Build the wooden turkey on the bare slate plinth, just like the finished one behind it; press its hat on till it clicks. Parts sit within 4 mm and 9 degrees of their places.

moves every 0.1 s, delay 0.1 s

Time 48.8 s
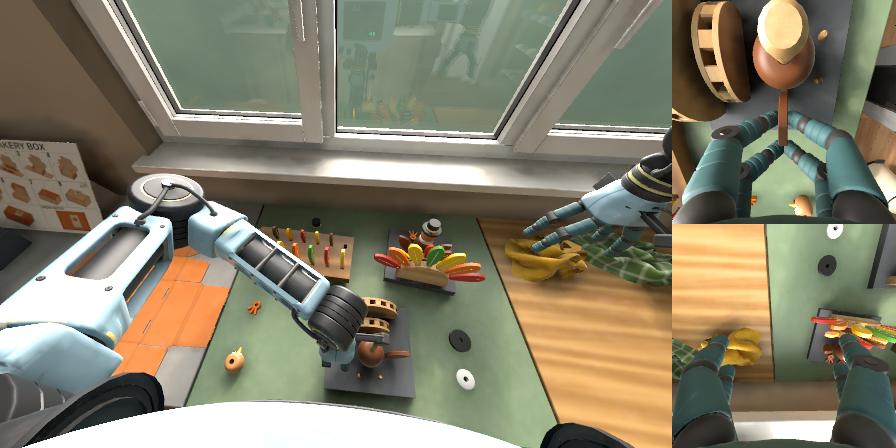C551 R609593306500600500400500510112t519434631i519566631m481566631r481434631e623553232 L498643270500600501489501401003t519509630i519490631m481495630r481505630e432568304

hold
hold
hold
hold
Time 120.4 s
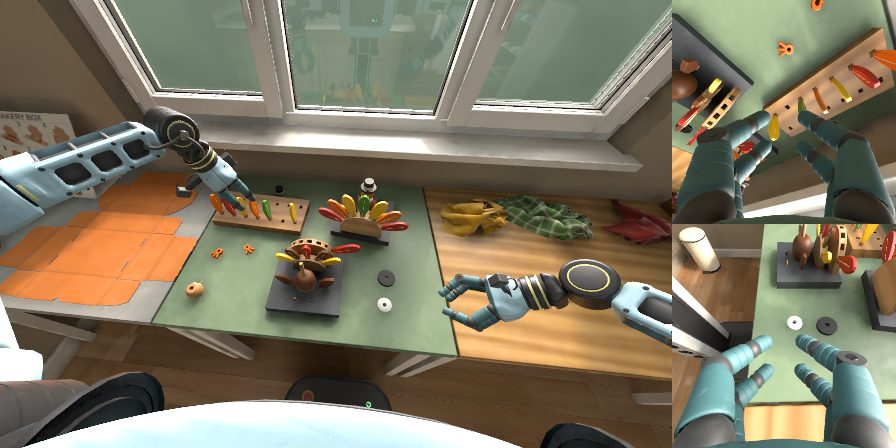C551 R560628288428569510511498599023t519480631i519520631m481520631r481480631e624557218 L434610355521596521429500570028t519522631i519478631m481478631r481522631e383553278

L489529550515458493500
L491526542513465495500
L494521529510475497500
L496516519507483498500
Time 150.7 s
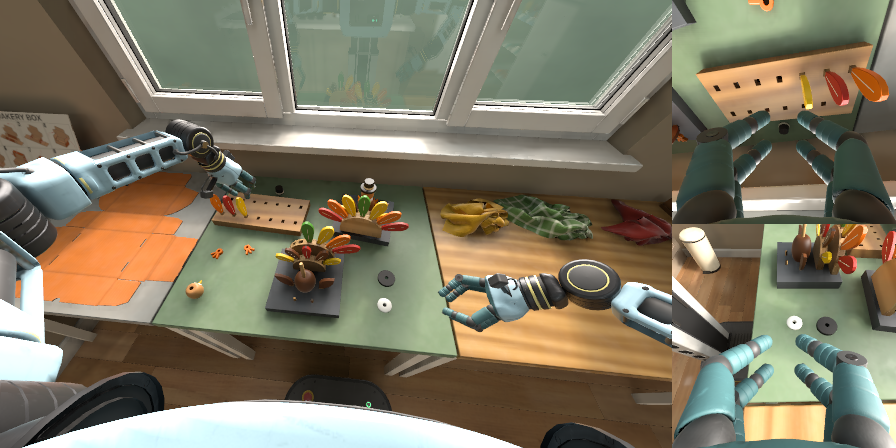C551 R560628288428569510511498599023t519480631i519520631m481520631r481480631e624557218 L424622376511594532404501529028t519521631i519478631m481478631r481522631e392556287

L489510507
L495508503
hold
L499503499
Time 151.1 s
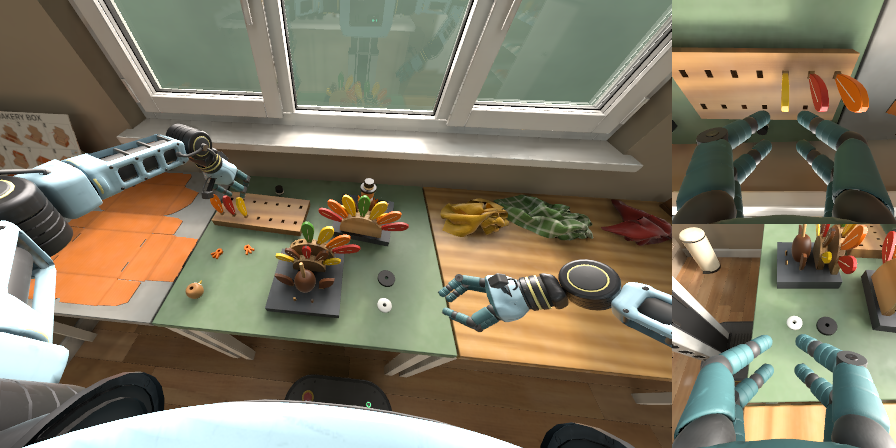C551 R560628288428569510511498599023t519480631i519520631m481520631r481480631e624557218 L418625380506594533401501516028t519521631i519478631m481478631r481522631e394557289

hold
L500501499
hold
hold
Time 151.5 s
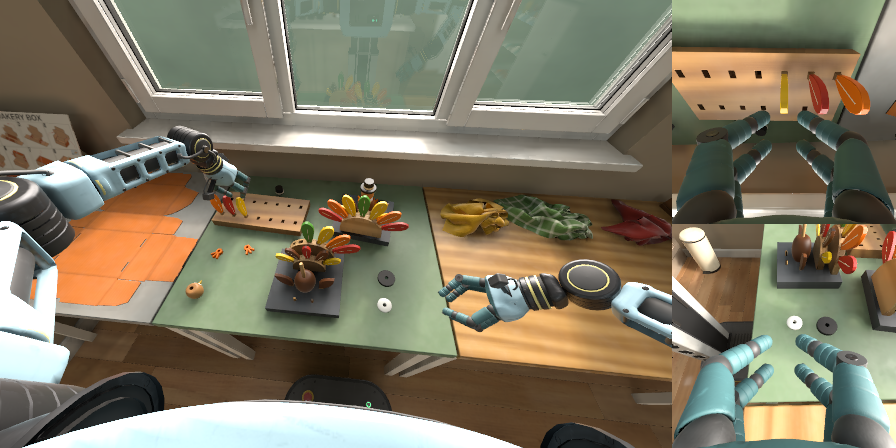C551 R560628288428569510511498599023t519480631i519520631m481520631r481480631e624557218 L418626380506594534401500516028t519521631i519478631m481478631r481522631e394558289

hold
L500508499t500495500i500504500m500505500r500496500
L500516499500500501500
L500520499t500494500r500496500
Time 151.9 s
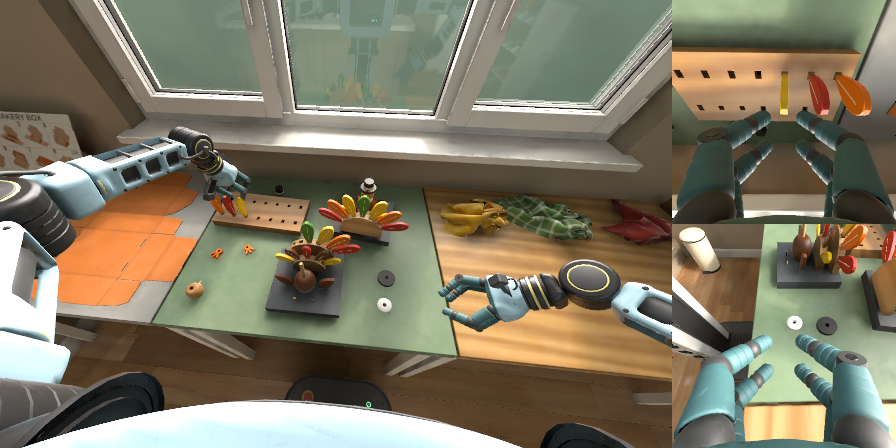C551 R560628288428569510511498599023t519480631i519520631m481520631r481480631e624557218 L418627380506594534401500516024t519519631i519479631m481480631r481521631e394558289

L500517499t500494500i500504500m500505500r500496500
L500511499t500494500i500504500m500505500r500496500
Lt500494499m500505500r500496500
Lt500494499i500504500m500505500r500496500
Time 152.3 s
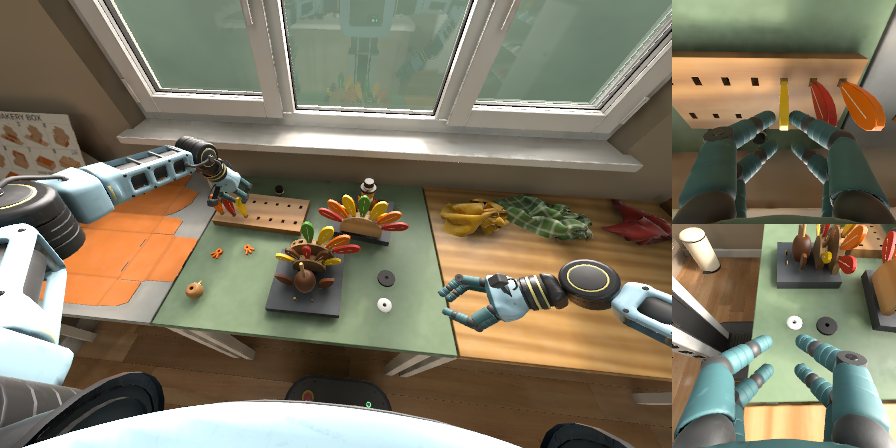C551 R560628288428569510511498599023t519480631i519520631m481520631r481480631e624557218 L418633380505594534401500516010t519511631i519484631m481487631r481515631e395560290

Lt500495500i500504500m500505500r500496500
Lt500498500m500505500r500496500
Lt500502500i500499500m500505500r500496500
Lm500505500r500496500
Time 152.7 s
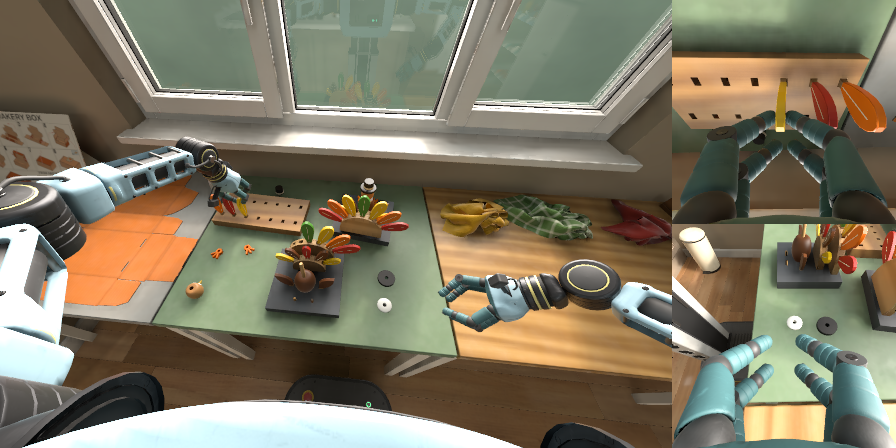C551 R560628288428569510511498599023t519480631i519520631m481520631r481480631e624557218 L418633380505594534401500516007t519508631i519486631m481491631r481511631e395560290

Lt500501500r500496500
Lr500496500
Lr500495500
Lt500495498i500508497m500508496r500492497
Lt500495500i500505500m500502500r500496500
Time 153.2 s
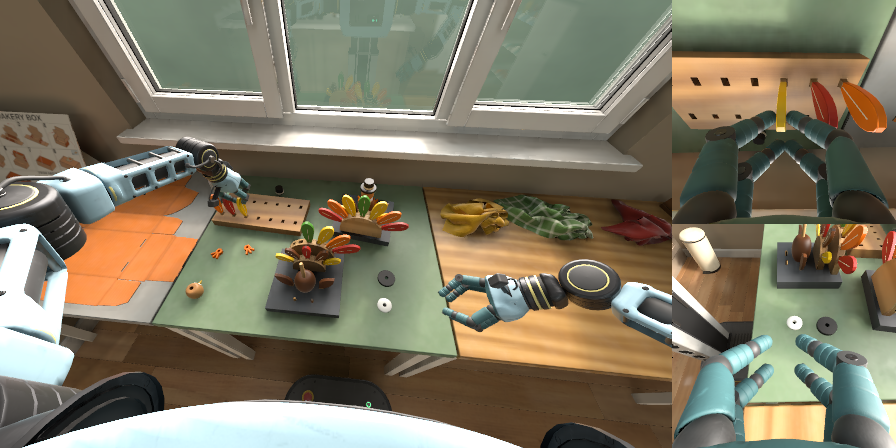C551 R560628288428569510511498599023t519480631i519520631m481520631r481480631e624557218 L418633380505594534401500516009t519510631i519485631m481494632r481507632e395560290

Lt500499500i500499500m500502499r500498499
Lt500495497i500508497m500510495r500490495
L500498499t500490494i500517492m500519490r500481490
L500492499t500487493i500522489m500523486r500477486
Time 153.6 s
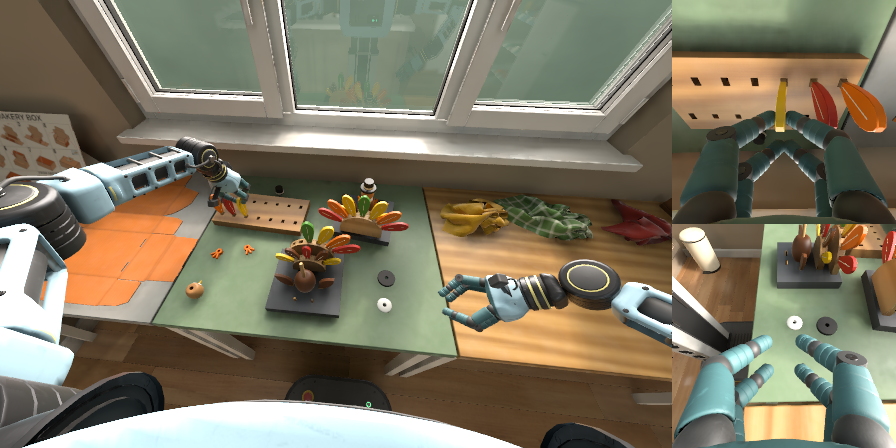C551 R560628288428569510511498599023t519480631i519520631m481520631r481480631e624557218 L418633380505594534401500516005t519507630i519486631m481495631r481506631e395560290

L501483498500501500500r500478487
L505473493502506499500r500478487
L513466486503513499500m500522487
L526465473506525498500
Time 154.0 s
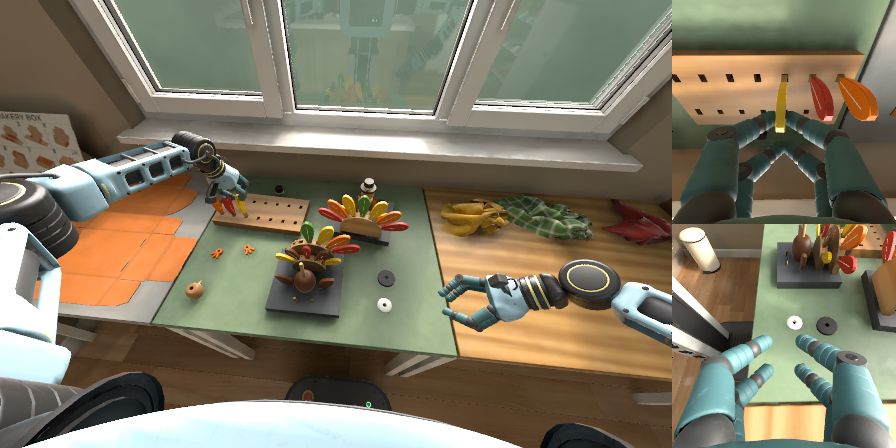C551 R560628288428569510511498599023t519480631i519520631m481520631r481480631e624557218 L419628379506594534402500519004t519507630i519487630m481495631r481506631e394559289

L538467461509538496500
L548471452511548494500
L553474446511553492500
L556476444510556490500e480500474
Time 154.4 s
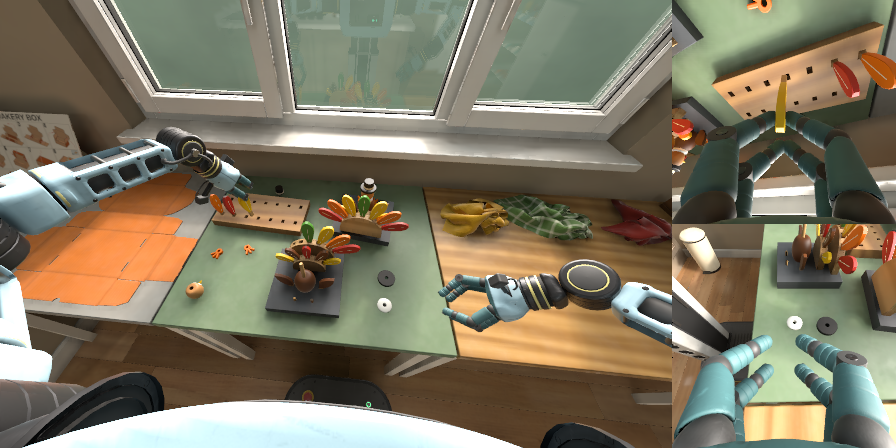C551 R560628288428569510511498599023t519480631i519520631m481520631r481480631e624557218 L430618368523590537416500554004t519507630i519487630m481495631r481506631e386556281

L557477444509557488500e488501483
L557478445507557487500e494501491
L556479447505555486500
L552482452503550486500
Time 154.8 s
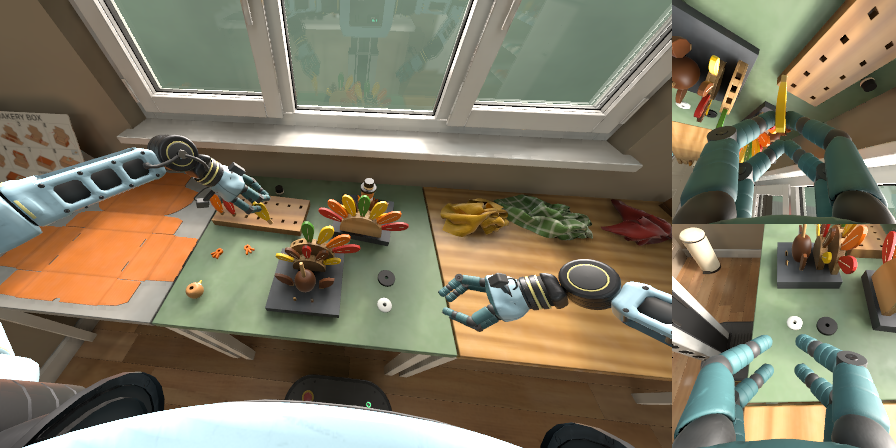C551 R560628288428569510511498599023t519480631i519520631m481520631r481480631e624557218 L450610349554582519467500594003t519507630i519487630m481495631r481506631e380556274

L546486459502543487500
L535493470501532490500
L524500480500521493500
L515504488500512496500
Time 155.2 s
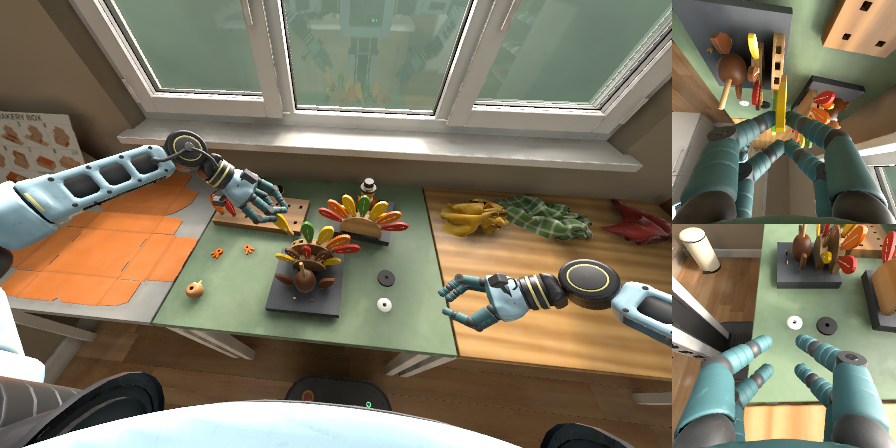C551 R560628288428569510511498599023t519480631i519520631m481520631r481480631e624557218 L462607338566575497505500600003t519507630i519487630m481495631r481506631e383558277

L508505494
hold
L501502498
hold
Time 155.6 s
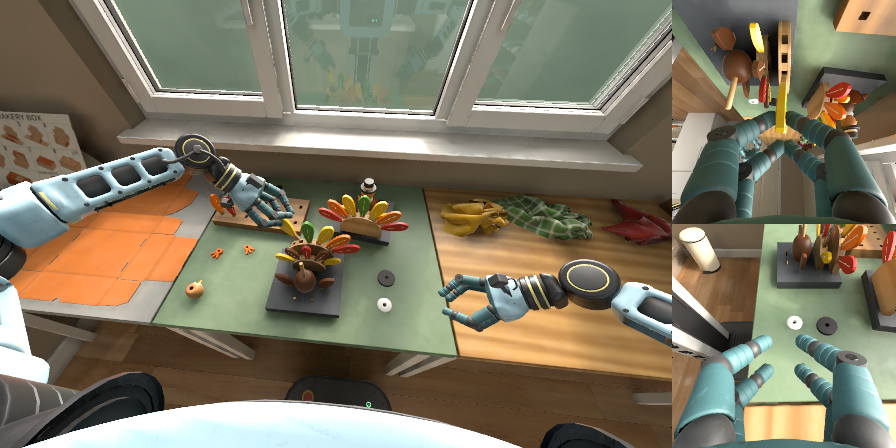C551 R560628288428569510511498599023t519480631i519520631m481520631r481480631e624557218 L465609337567574494510500600003t519507630i519487630m481495631r481506631e384559278

L500501499
hold
hold
L500500499
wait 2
L501501499
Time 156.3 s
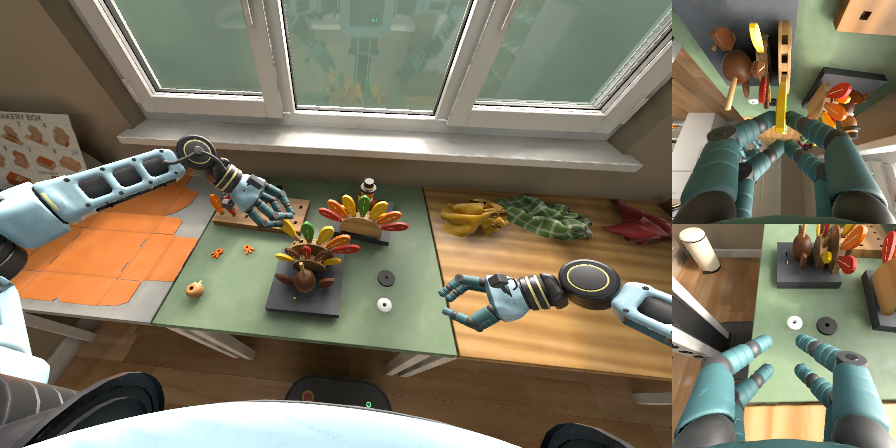C551 R560628288428569510511498599023t519480631i519520631m481520631r481480631e624557218 L465609337567574494510500600003t519507630i519487630m481495631r481506631e384559278

L502502499499499500500
L502504499
L502505499
L502506499
L502506499
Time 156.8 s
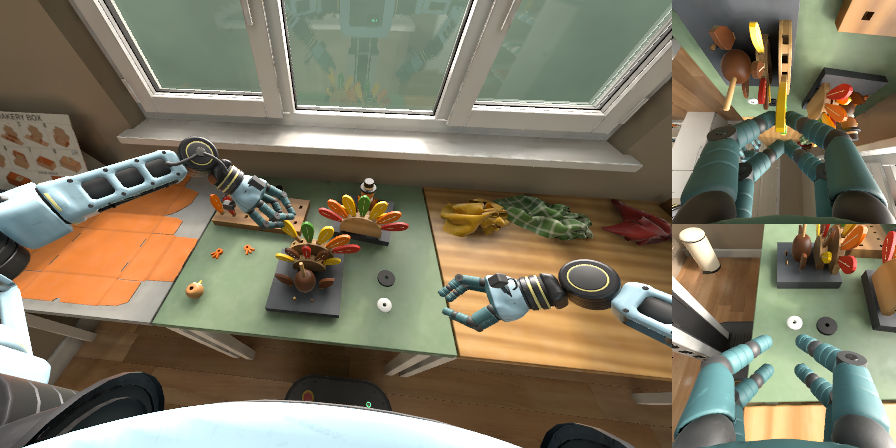C551 R560628288428569510511498599023t519480631i519520631m481520631r481480631e624557218 L465610337567574493509501600003t519507630i519487630m481495631r481506631e384559279

L503508499
L504510500499501501500
L505513501498501501500
L506515501
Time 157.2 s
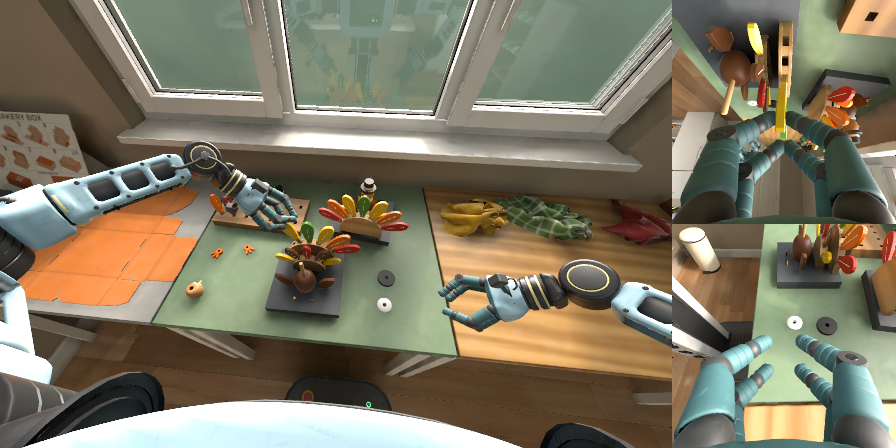C551 R560628288428569510511498599023t519480631i519520631m481520631r481480631e624557218 L466613337567574493509501600003t519507630i519487630m481495631r481506631e385560280

L505512501498501500500
L503507500499500500500
hold
hold
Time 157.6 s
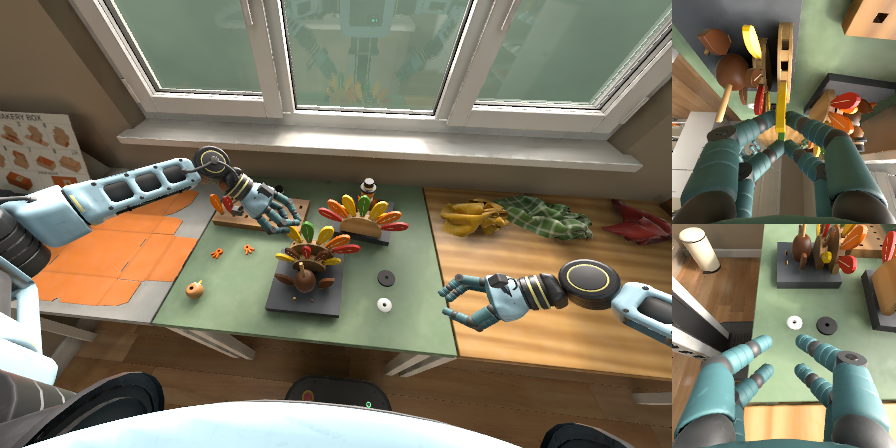C551 R560628288428569510511498599023t519480631i519520631m481520631r481480631e624557218 L468617337566574491510503599003t519507630i519487630m481495631r481506631e387562282

hold
hold
Lt500494497i500511495m500512494r500488494
L500499499t500501500i500500501m500499500r500499500
Lt500502500i500498500m500498500r500502500
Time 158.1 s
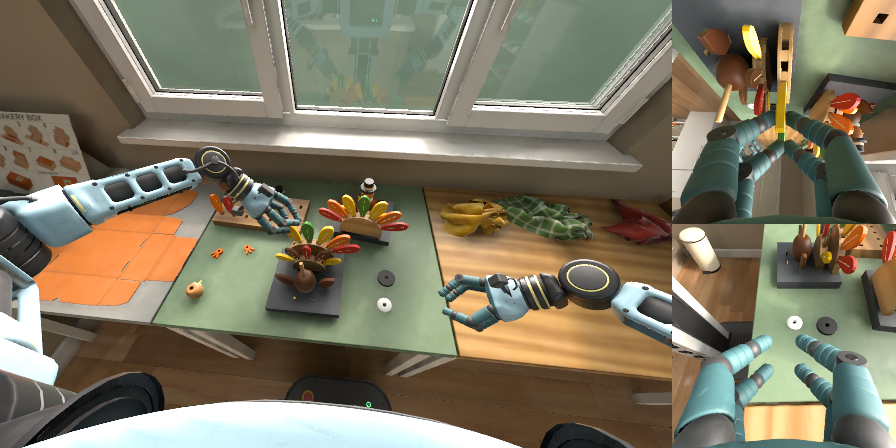C551 R560628288428569510511498599023t519480631i519520631m481520631r481480631e624557218 L468617337566574491510503599004t519507630i519487630m481495631r481506631e387562282

L499498499t500504500i500496500m500496500r500504500
L497493499t500510501i500489500m500487500r500513500
L495486499t500513501i500487500m500486500r500514500
L493475500500498500500t500509501i500493501
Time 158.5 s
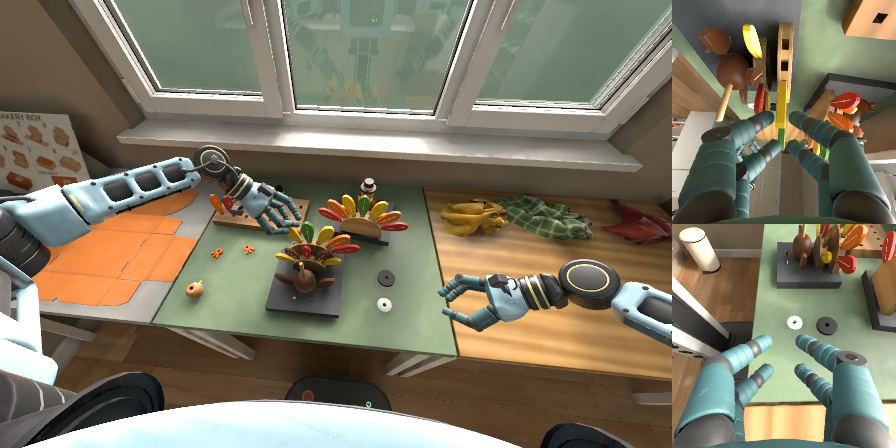C551 R560628288428569510511498599023t519480631i519520631m481520631r481480631e624557218 L467615337566574491510503599024t519517631i519477631m481484632r481516631e386561281

L491468501500496500500i500501500
L483472507500490501500
L472481514500482502500t500501500
L456495524500473504500i500501500
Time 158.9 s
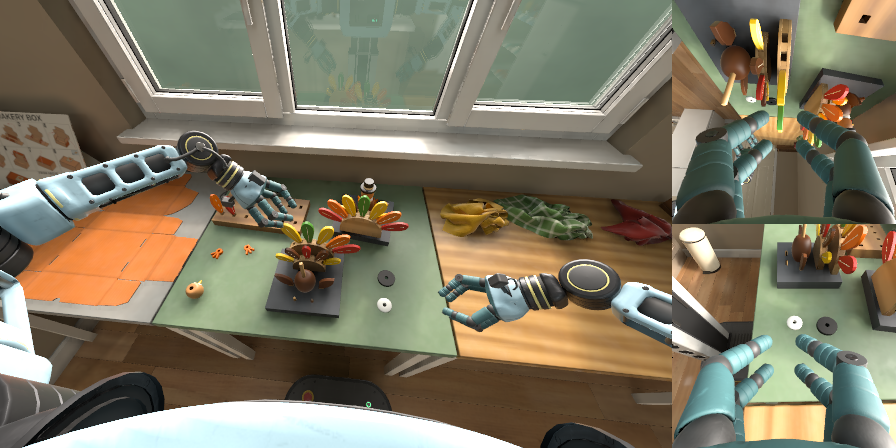C551 R560628288428569510511498599023t519480631i519520631m481520631r481480631e624557218 L464608339566575495504503600028t519521631i519477631m481479631r481522631e384559279

L443504533500465505500
L434511539500459506500
L429514543499457506500
L427517544499456507500e493496490
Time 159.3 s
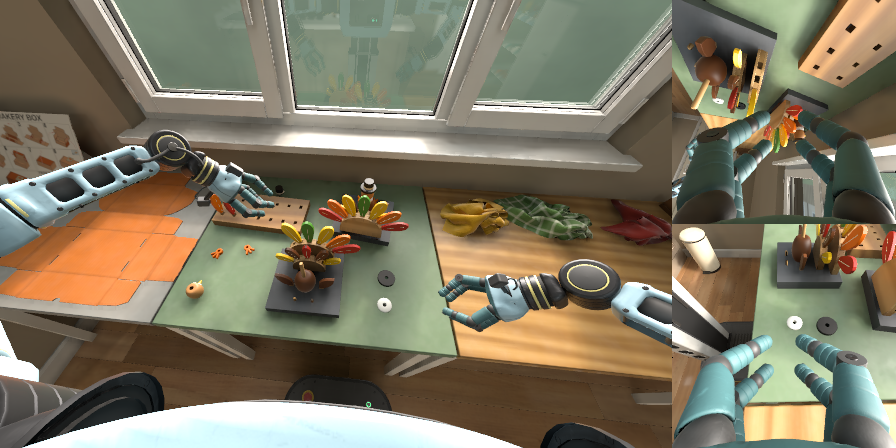C551 R560628288428569510511498599023t519480631i519520631m481520631r481480631e624557218 L448609349560578517468503595028t519522631i519478631m481478631r481522631e380558273

L427518545498456506500
L427519545497455506500
L428519545497455506500
L429519545496456506500
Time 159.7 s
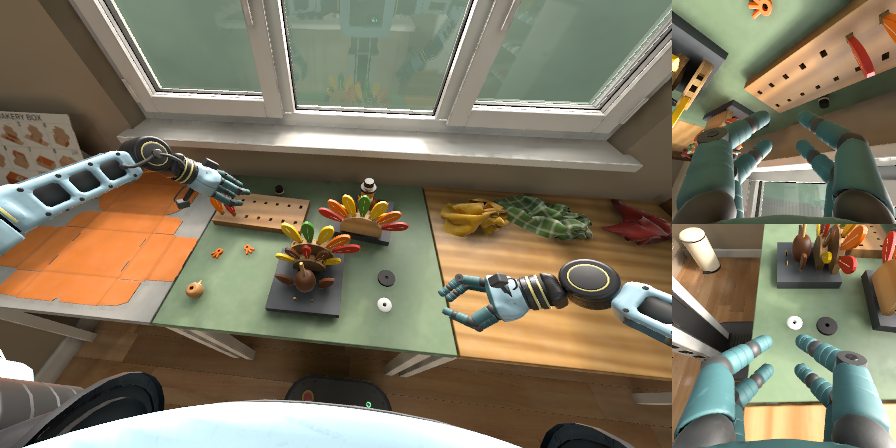C551 R560628288428569510511498599023t519480631i519520631m481520631r481480631e624557218 L425614364542582539429503570028t519522631i519478631m481478631r481522631e378557270

L431519544496457505500
L439518539496462504500
L449516533497468503500
L463514523498477503500
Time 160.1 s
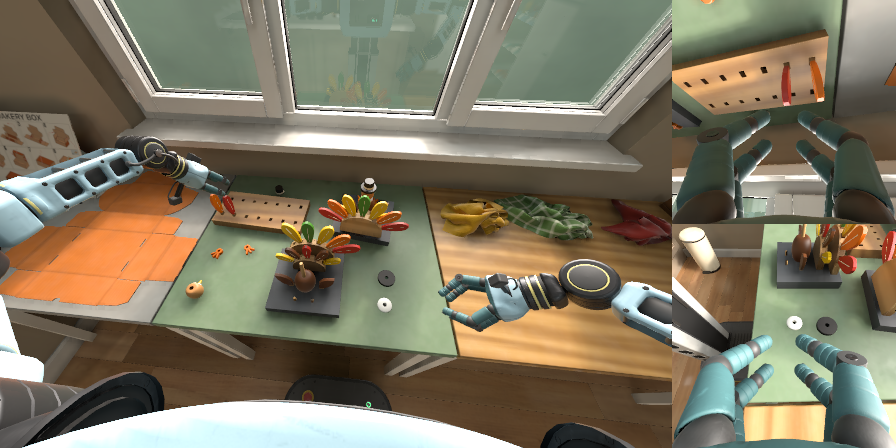C551 R560628288428569510511498599023t519480631i519520631m481520631r481480631e624557218 L404620378519586548406502534028t519522631i519478631m481478631r481522631e382557276

L476513515499484502500
L487510507
L494508503
L498505501
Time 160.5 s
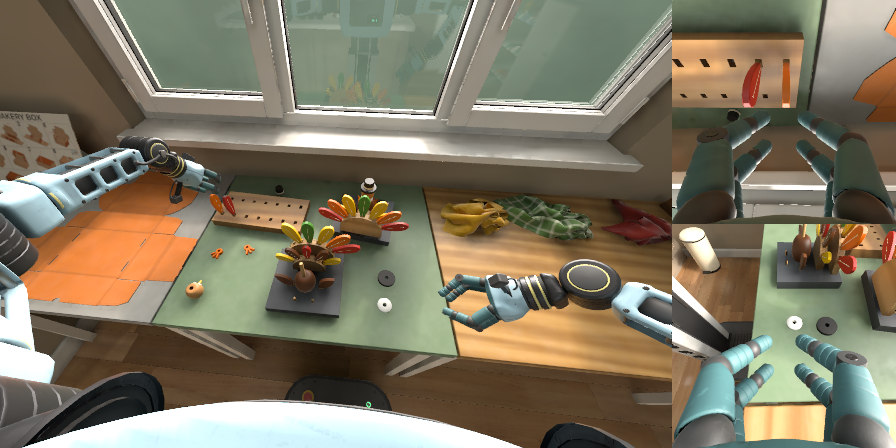C551 R560628288428569510511498599023t519480631i519520631m481520631r481480631e624557218 L396624383509587549401501517028t519522631i519478631m481478631r481522631e386559281

hold
L500502499
hold
hold
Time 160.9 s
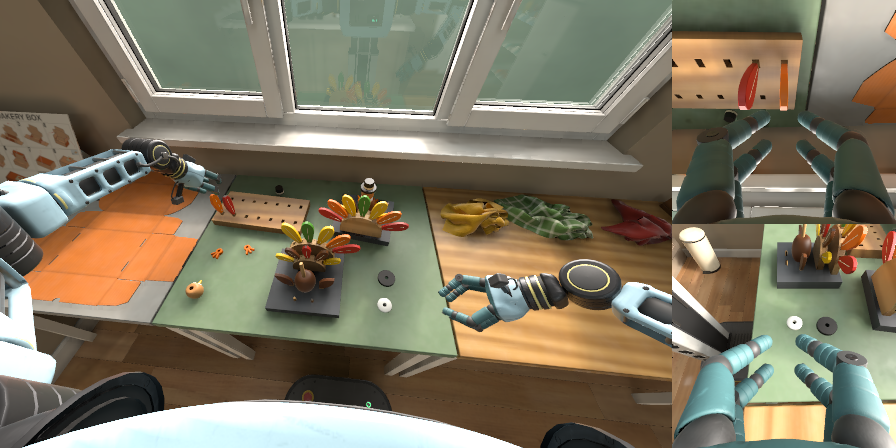C551 R560628288428569510511498599023t519480631i519520631m481520631r481480631e624557218 L396625383508587549401500516028t519522631i519478631m481478631r481522631e386559281

hold
L500508499t500495500i500504500m500506500r500494500
L501516499500499501500
L501520499t500495500i500504500m500506500r500494500
L501518499t500495500i500504500m500506500r500494500
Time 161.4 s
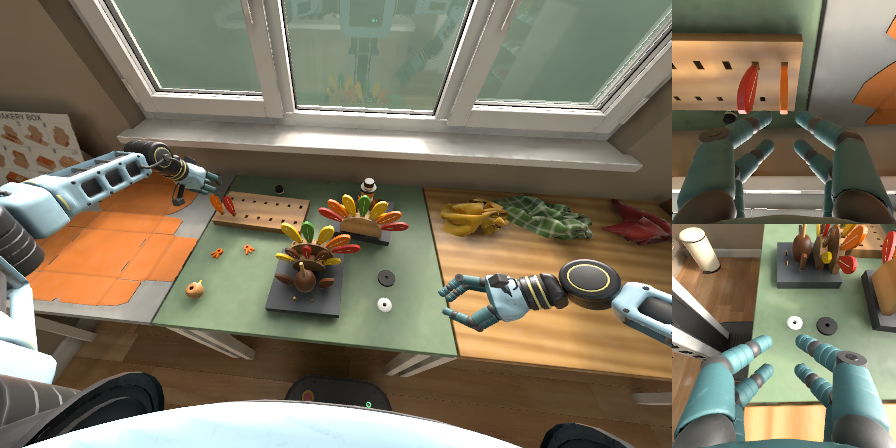C551 R560628288428569510511498599023t519480631i519520631m481520631r481480631e624557218 L396627383508587549401500516022t519518631i519480631m481482631r481518631e387560282

Lt500495500i500504500m500506500r500494500
L500506499t500495500i500504500m500506500r500494500
Lt500495500i500504500m500506500r500494500
Lt500495500i500504500m500506500r500494500
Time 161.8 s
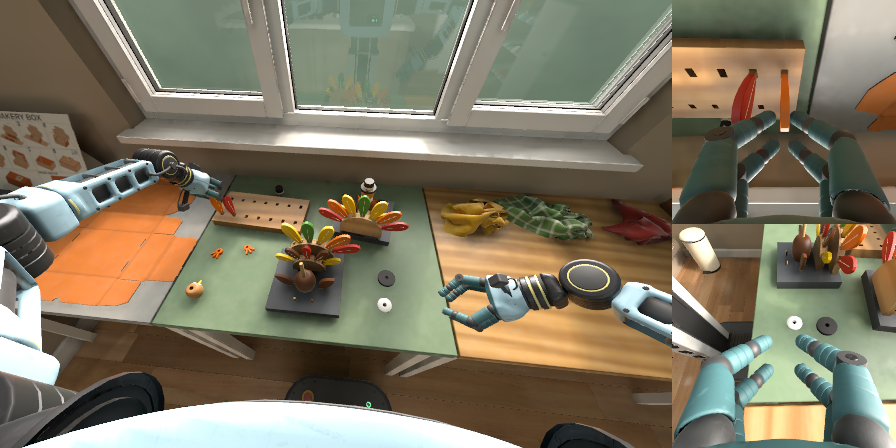C551 R560628288428569510511498599023t519480631i519520631m481520631r481480631e624557218 L396632383507587549401499516011t519512631i519485631m481490631r481511631e388562283

Lt500495500i500504500m500506500r500494500
Lt500497499i500503499m500504498r500496498
Lt500493496i500512495m500511494r500489494
Lt500488493i500520490m500519489r500481489
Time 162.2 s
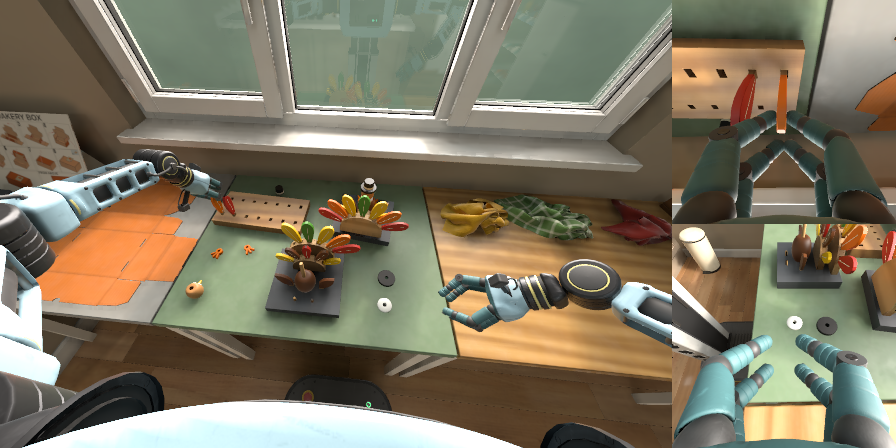C551 R560628288428569510511498599023t519480631i519520631m481520631r481480631e624557218 L396632383507587549401499516006t519509632i519486631m481493632r481507632e388562283

Lt500487493i500522489m500521488r500479488
Lt500487494i500522489m500521488
L500499498t500487494
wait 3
L500492499
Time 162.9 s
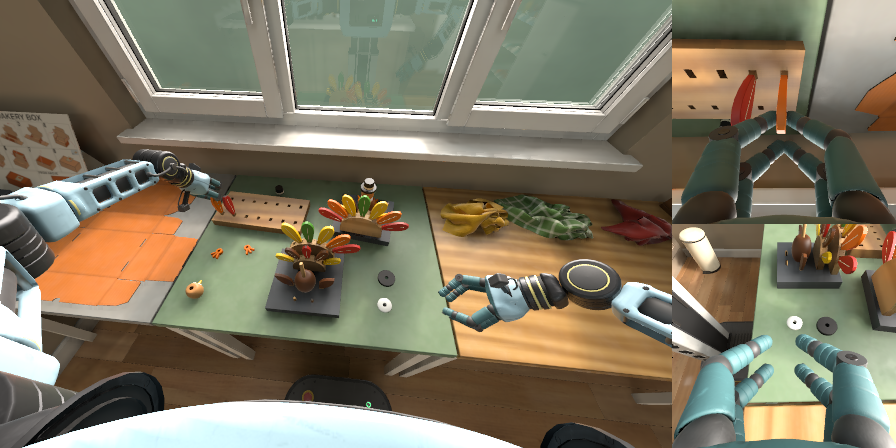C551 R560628288428569510511498599023t519480631i519520631m481520631r481480631e624557218 L396632383507587549401499516003t519507630i519488631m481495630r481506630e388562283

L500484498501501500500e497491499
L502475493502504500500
L505470485504509499500
L510472466509519497500
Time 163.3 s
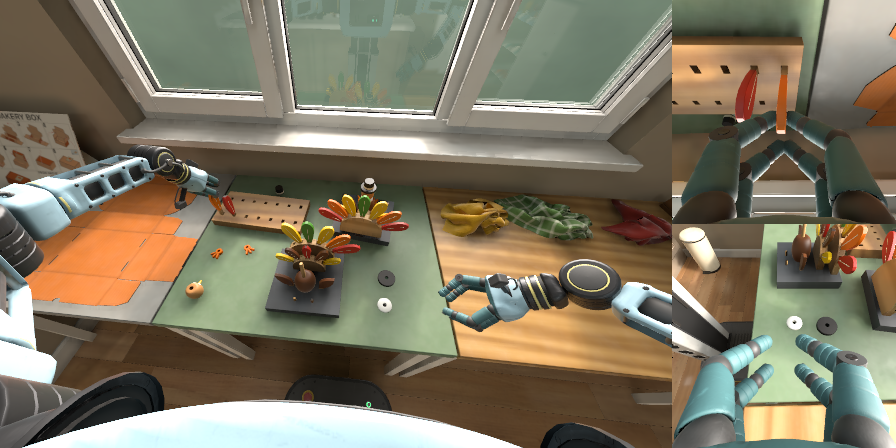C551 R560628288428569510511498599023t519480631i519520631m481520631r481480631e624557218 L396628382508586550402499517003t519507630i519488631m481495630r481506630e386560281

L515477447514530494500
L521484431518540491500
L526487424520546488500
L533489428520548485500
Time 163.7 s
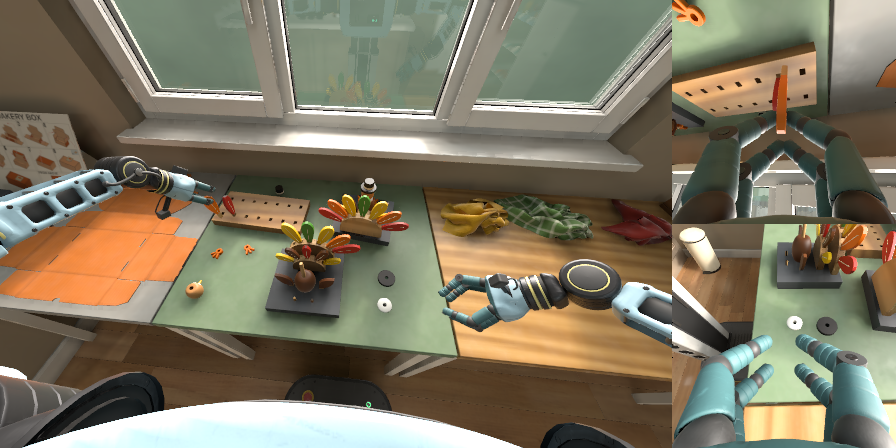C551 R560628288428569510511498599023t519480631i519520631m481520631r481480631e624557218 L401621367529578555411500546003t519507630i519488631m481495630r481506630e376558266

L541489437519549482500
L552489450518549479500
L562489461516550477500
L570489472513549475500
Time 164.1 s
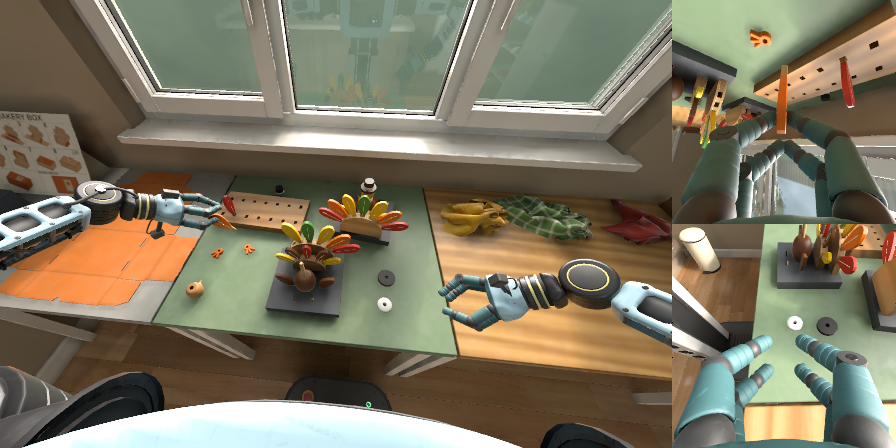C551 R560628289428569510511498599023t519480631i519520631m481520631r481480631e624557219 L415619348567560543446501584003t519507630i519488631m481495630r481506630e371558253

L575491480509548475500
L571493486505542477500e527521558
L563497489503535481500e530520555
L547500492501524486500
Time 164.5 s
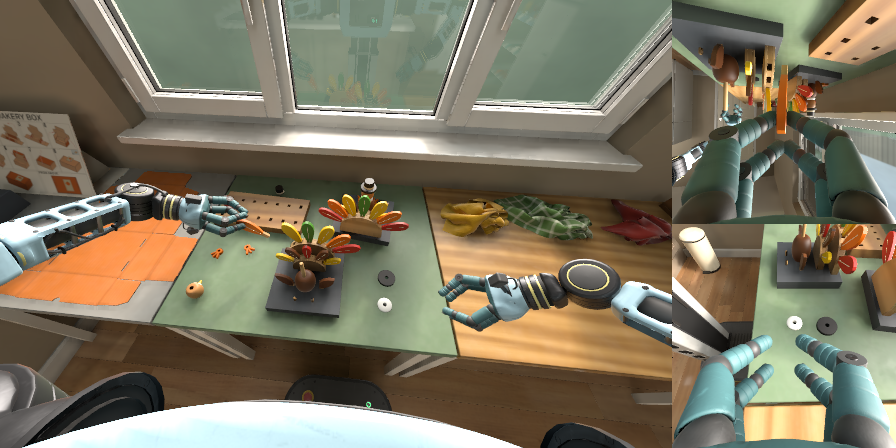C551 R560628288428569510511498599023t519480631i519520631m481520631r481480631e624557218 L437616341593537507492501600003t519507630i519488630m481495630r481506630e376563265

L532503494500515492500
L519504496500508496500
L510504497
L505503498
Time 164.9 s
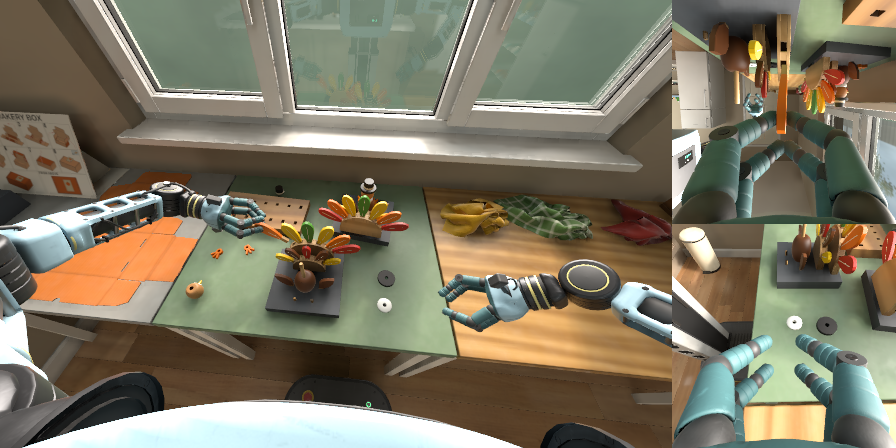C551 R560628288428569510511498599023t519480631i519520631m481520631r481480631e624557218 L447617339595528491509500600003t519507630i519488630m481495630r481506630e383567275

L503502499
hold
L501501499
hold
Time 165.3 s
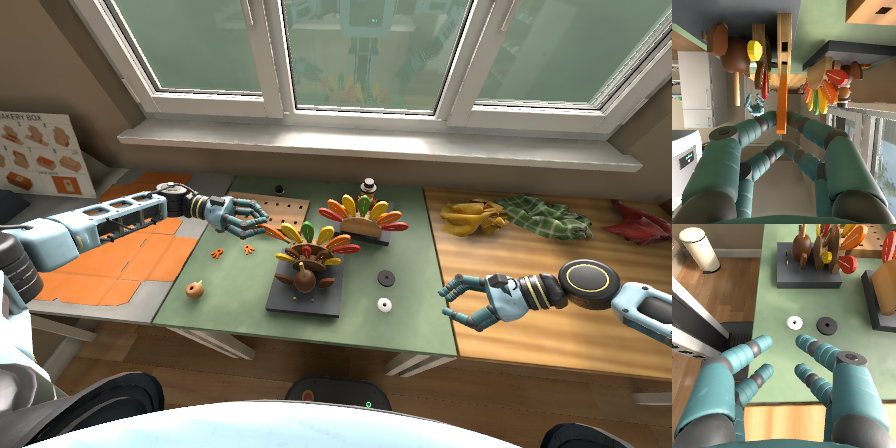C551 R560628288428569510511498599023t519480631i519520631m481520631r481480631e624557218 L449617339596528490510500599003t519507630i519488630m481495630r481506630e383568276

hold
hold
L502500499
L504500498
L505501498
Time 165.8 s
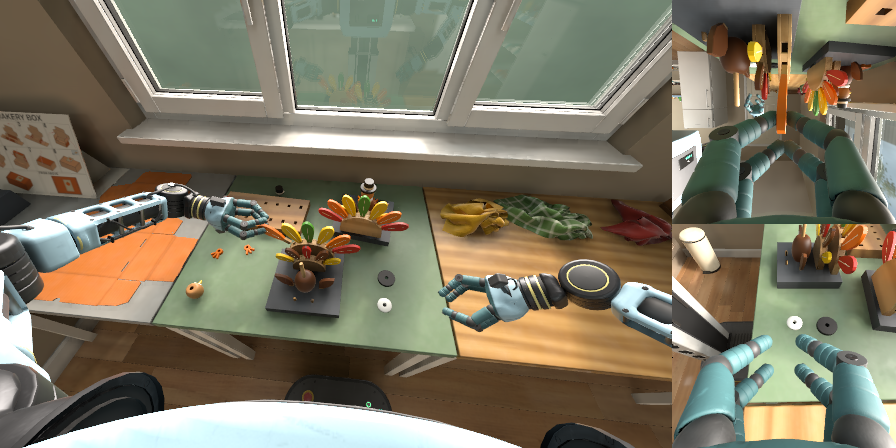C551 R560628288428569510511498599023t519480631i519520631m481520631r481480631e624557218 L449618338595528490510500599003t519507630i519488630m481495630r481506630e384568276

L505502498
L505503498t500488494i500523488
L505504498
L506506499499500500500
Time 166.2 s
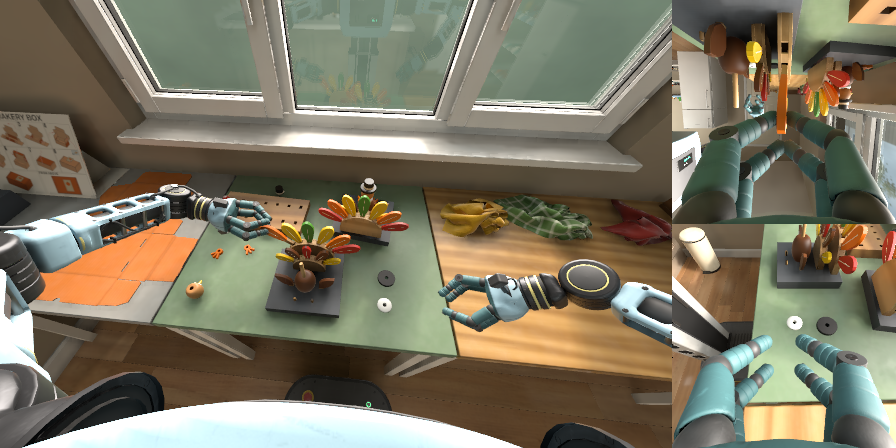C551 R560628288428569510511498599023t519480631i519520631m481520631r481480631e624557218 L451619338595528490510500600003t519508630i519488630m481495630r481506630e384569276

L508508500499501499500
L510511501498502499500
L512513501498502499500
L509510501
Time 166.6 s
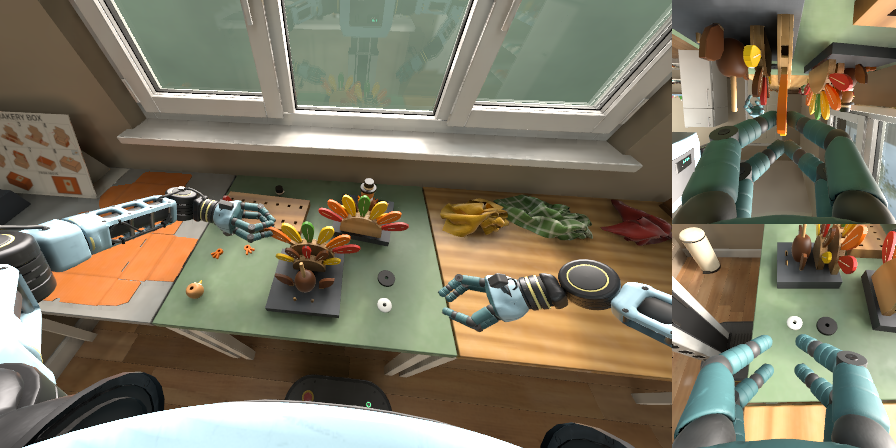C551 R560628288428569510511498599023t519480631i519520631m481520631r481480631e624557218 L453622338596527488512502599003t519508630i519488630m481495630r481506630e386571279

L506506500
hold
hold
hold
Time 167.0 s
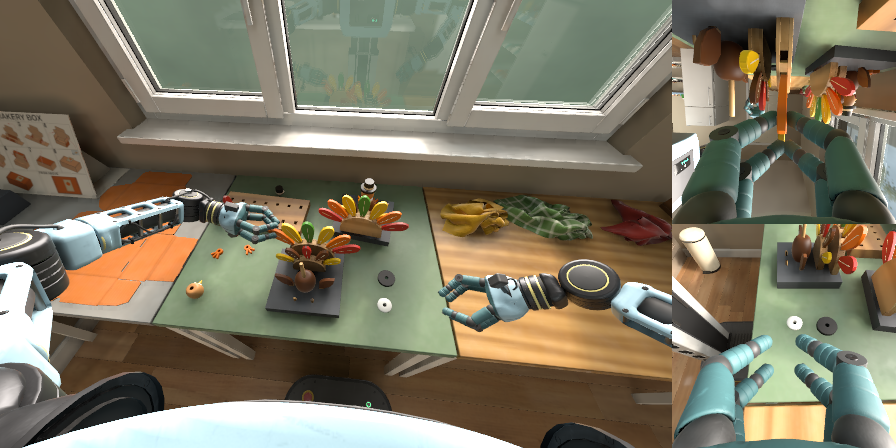C551 R560628288428569510511498599023t519480631i519520631m481520631r481480631e624557218 L455623339596527488512502599003t519508630i519488630m481495630r481506630e387572280

hold
L501500499t500494498i500512495m500511495r500489495
L500499499t501500500i500499500m500499500r500499500
Lt500502500i500498500m500498500r500502500
L499498499t500504500i500496500m500496500r500504500
L495494499t500511500i500490500m500488500r500512500
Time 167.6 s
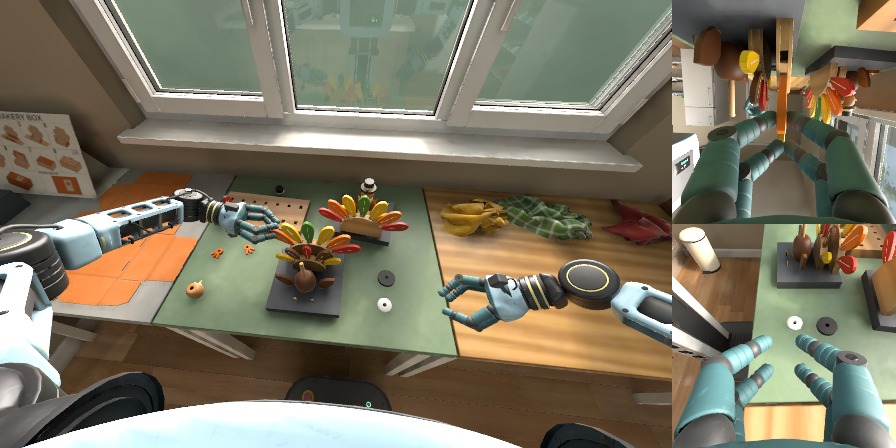C551 R560628288428569510511498599023t519480631i519520631m481520631r481480631e624557218 L455623339596527488512502599007t519509631i519486631m481493631r481507631e387572280

L490487500t500513500i500487500m500486500r500514500
L486477501500496502500t500509500i500494500
L484470503500492505500i500499500
L478473511500483511500i500502500
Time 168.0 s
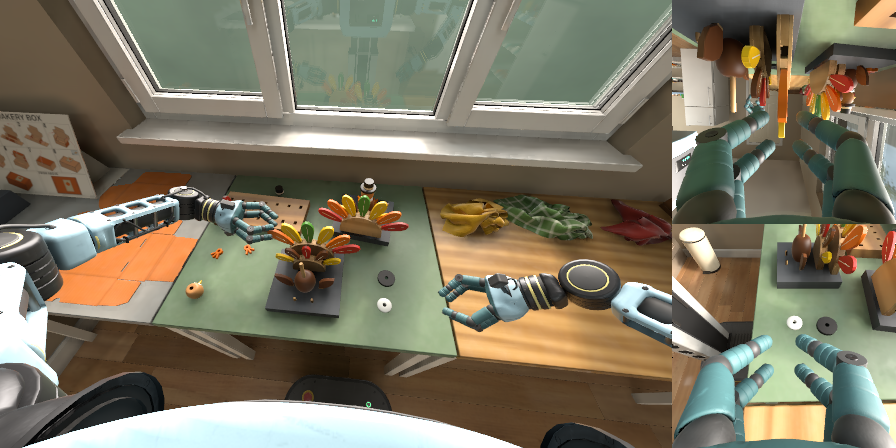C551 R560628288428569510511498599023t519480631i519520631m481520631r481480631e624557218 L452620339596527488511502599029t519521631i519476631m481481631r481519631e386570278

L472482519500474517500
L464493530497464523500
L458501537495457526500
L454505542491454528500
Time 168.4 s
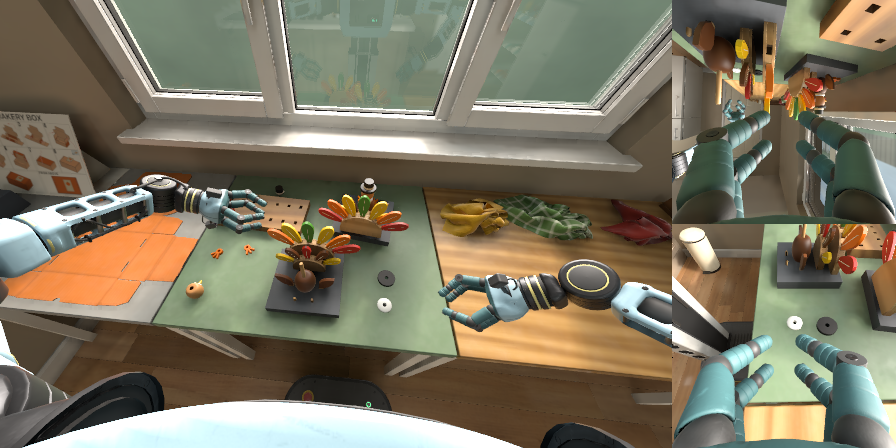C551 R560628288428569510511498599023t519480631i519520631m481520631r481480631e624557218 L445614345590542510488503599029t519522631i519478631m481478631r481522631e379563270

L453507545489452527500
Re500501501 L453508547485451526500e504481509
L452508549483451524500e513480525
L452509550480451521500e522479538
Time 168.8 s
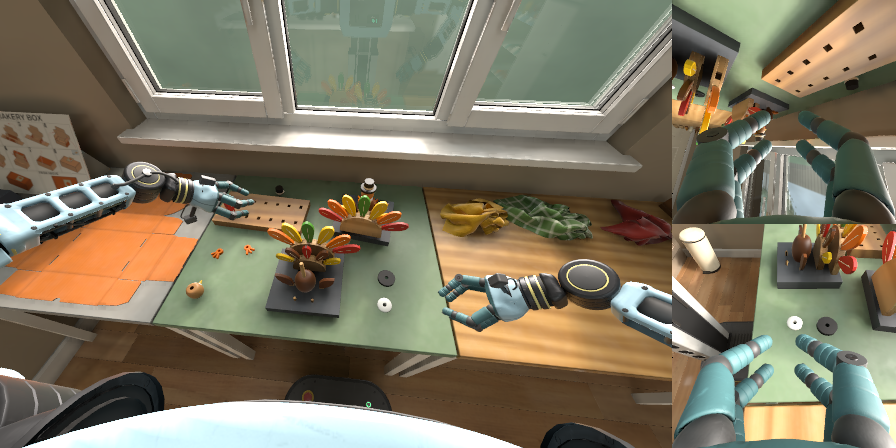C551 R560628288428569510511498599023t519480631i519520631m481520631r481480631e624557219 L430618359561568541442504581028t519522631i519478631m481478631r481522631e376558266

L452510550478452519500e533480551
L455511545478456516500
L461510539480462513500
L471510528484471509500
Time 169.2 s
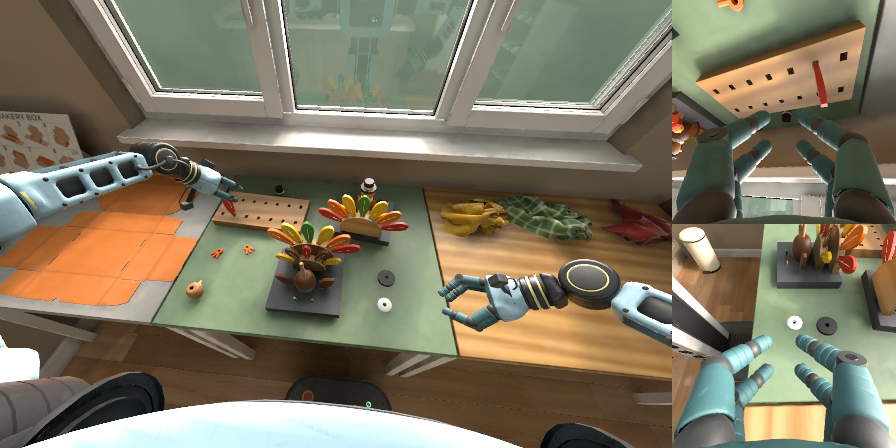C551 R560628288428569510511498599023t519480631i519520631m481520631r481480631e624557218 L415621374524587544410503543028t519522631i519478631m481478631r481522631e384552278

L481509519489480505500
L490509509493488503500
L495507503
L498506500
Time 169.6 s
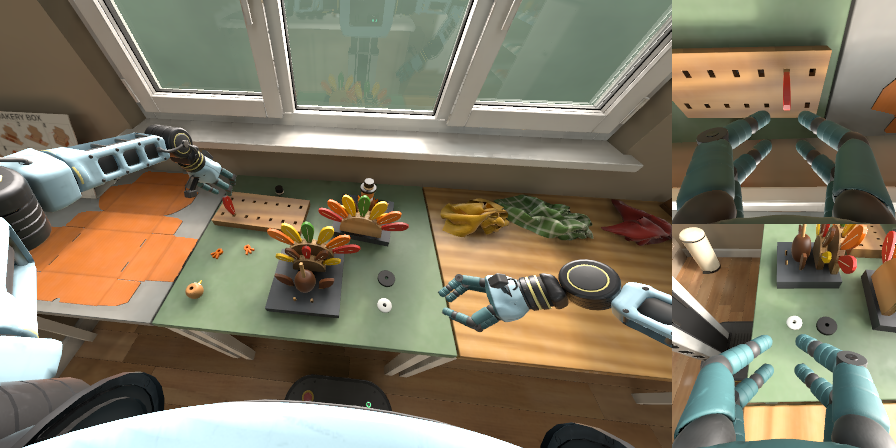C551 R560628288428569510511498599023t519480631i519520631m481520631r481480631e624557218 L407625381507593535402501518028t519522631i519478631m481478631r481522631e394552289

hold
L500502499
hold
hold
